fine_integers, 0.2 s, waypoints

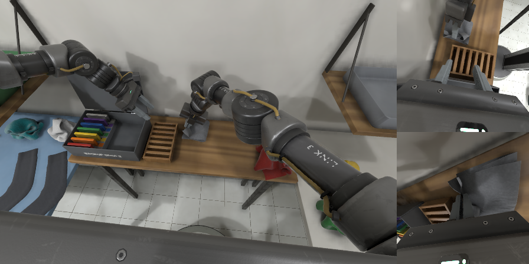R 617 108 32, 7 34 -94, -12 -93 -35, 4. L 571 255 159, 0 -58 -82, -100 0 0, 50. Base. Head 6 54. Camera 122 8 679, 58 6 -81, 10 -99 0
61739,10837,3200,-27820,1905,-626,411,57130,25497,15922,18710,-18723,5979,4958,0,0,0,1004,9512

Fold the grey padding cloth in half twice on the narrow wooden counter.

61761,10775,3223,-27815,1904,-635,925,57184,25436,16007,18749,-18706,5974,4958,0,-1,7,1023,9479
